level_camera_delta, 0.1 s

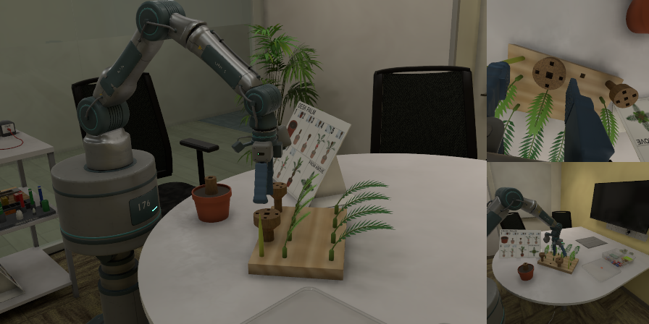R 36 498 1264, 0 100 1, 21 -1 98, 86. Base. Camera 652, -2 31 95, 100 5 0

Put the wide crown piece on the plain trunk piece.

R502516499499502500500 B500500500
